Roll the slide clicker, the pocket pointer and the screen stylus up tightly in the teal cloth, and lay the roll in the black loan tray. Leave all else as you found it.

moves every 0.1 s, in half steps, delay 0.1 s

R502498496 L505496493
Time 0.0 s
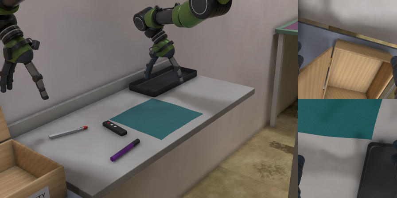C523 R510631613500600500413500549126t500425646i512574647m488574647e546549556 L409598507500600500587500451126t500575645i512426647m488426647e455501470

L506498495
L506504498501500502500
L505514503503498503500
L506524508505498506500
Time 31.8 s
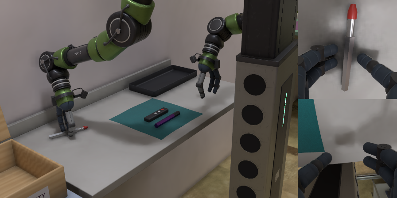C523 R551640595500600500567500575046t500468646i512531646m488531646e631543577 L425653551500600500548500413027t500522645i512479646m488479646e484560527

Lt500496501i500504501m500504501
hold
Lt500496500i500504500m500504500
Lt500494500i500506500m500506500
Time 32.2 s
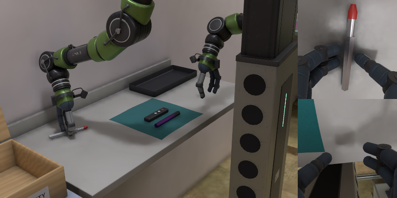C523 R551640595500600500567500575046t500468646i512531646m488531646e631543577 L425653551500600500548500413019t500519646i512482647m488483647e484560528

hold
Lt500495500i500505500m500505500
Lt500499500i500503500m500503500
Lt500496499i500503499m500503499
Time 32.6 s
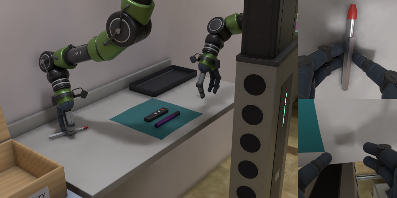C523 R551640595500600500567500575046t500468646i512531646m488531646e631543577 L425653551500600499548500413011t500515646i512487647m488487647e484560528

Lt500493497i500504498m500505498
Lt500490496i500506497m500506497
hold
Li500506498m500506498
hold
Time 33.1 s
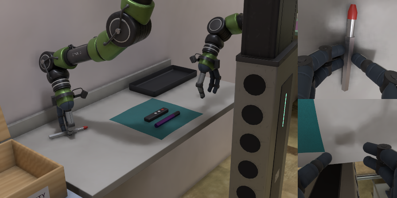C523 R551640595500600500567500575046t500468646i512531646m488531646e631543577 L425653551500600500548500413009t500514645i512488646m488488646e484560528

hold
L501480499
L508456500501500501500
L538442512508496512500
L578446524513490520500
L620464534519486524500
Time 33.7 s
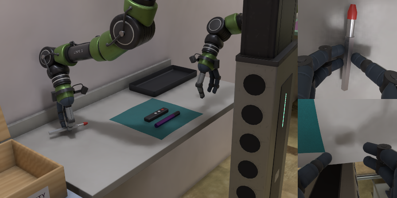C523 R551640595500600500567500575046t500468646i512531646m488531646e631543577 L426649551499600500549500413009t500514645i512488647m488488647e489562525

L649478543522482524500
L662488547522480515500
L666492549521480505500
L665494550519480494500
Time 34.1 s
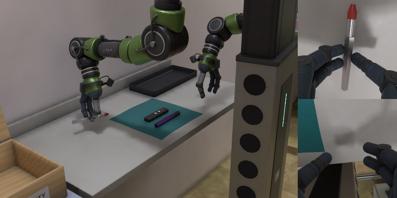C523 R551640595500600500567500575046t500468646i512531646m488531646e631543577 L448644558484598511555518419009t500514645i512488647m488488647e511567513

L663496552516480488500
L662496553511480482500
L663496555504482478500
L663496555495482477500
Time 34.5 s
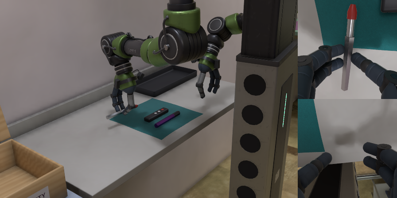C523 R551640595500600500567500575046t500468646i512531646m488531646e631543577 L475643567486597517565522428009t500514645i512488647m488488647e521567502

L656496550490482477500i500507497m500508497
L613498535491486484500
hold
L522500507
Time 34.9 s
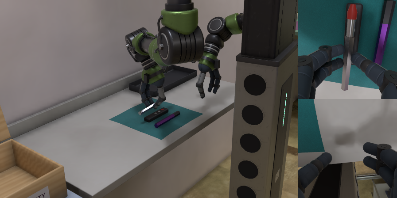C523 R551640595500600500567500575046t500468646i512531646m488531646e631543577 L499642575495599514573513433009t500514645i512488646m488488647e518567501

hold
L501500501500500497500
hold
hold
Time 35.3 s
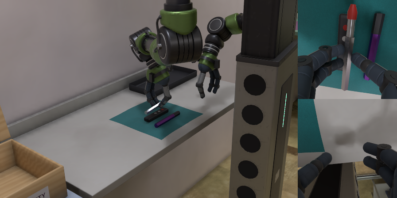C523 R551640595500600500567500575046t500468646i512531646m488531646e631543577 L504642576497599512575510435009t500514645i512488646m488488647e518567501

L497520503489500497500
L497538506479500495500
L497542506479500495500
L498532504485500495500
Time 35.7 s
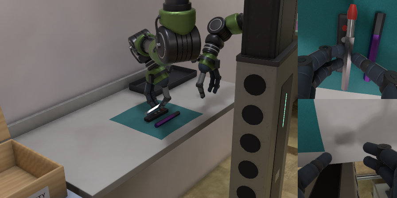C523 R551640595500600500567500575046t500468646i512531646m488531646e631543577 L503645577499600507575506435009t500514645i512488646m488488647e516567505

L499518501
L499508499497500500500t500494498i500505498m500506498
Lt500498499i500502499m500502499
Lt500501500i500499500m500499500
